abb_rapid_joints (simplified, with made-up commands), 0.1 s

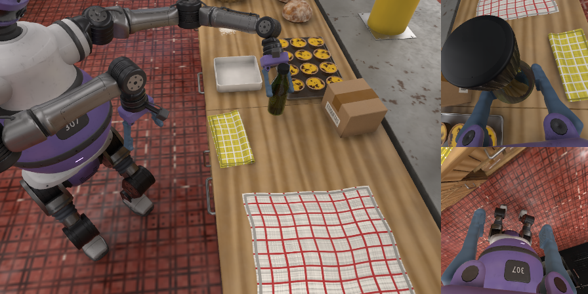R joints 104 -3 -90 78 -76 93 -99, 437 88 174, 0 0 -100, 0 -100 0, 100. L joints 67 69 -57 66 111 -62 -48, 617 530 135, 61 -42 -67, -58 -82 0, 60. Torso joints 204. Camera 986 -233 871, -39 48 -79, 77 64 0
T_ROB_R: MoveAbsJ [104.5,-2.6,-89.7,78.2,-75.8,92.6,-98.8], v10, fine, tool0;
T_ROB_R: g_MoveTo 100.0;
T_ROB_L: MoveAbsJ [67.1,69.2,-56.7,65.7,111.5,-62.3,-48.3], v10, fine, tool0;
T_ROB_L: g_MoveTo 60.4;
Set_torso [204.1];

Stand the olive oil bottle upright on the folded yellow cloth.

T_ROB_R: MoveAbsJ [104.5,-2.5,-89.7,78.4,-75.8,92.5,-98.7], v10, fine, tool0;
T_ROB_L: MoveAbsJ [67.1,71.7,-58.4,75.1,112.6,-60.9,-45.4], v400, fine, tool0;
T_ROB_L: g_MoveTo 51.0;
